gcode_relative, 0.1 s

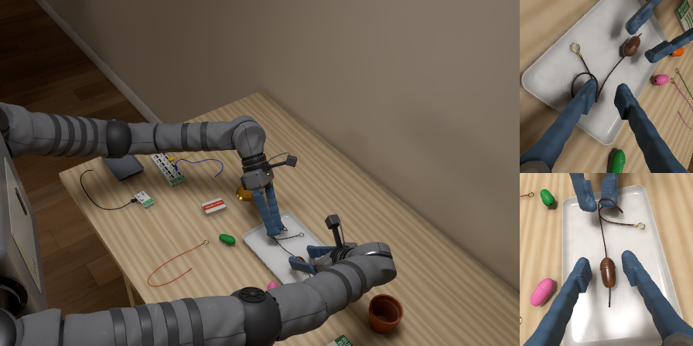R 656 -26 845, -18 69 -71, 97 25 0, 42. L 627 86 845, 8 -65 -76, -63 -62 47, 24. Camera 231 -620 1830, 31 64 -70, 92 -39 5

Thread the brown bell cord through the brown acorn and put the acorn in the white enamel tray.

T1 G91 G1 X1.9 Y-7.3 Z14.7
T2 G91 G1 X-1.0 Y10.1 Z11.5
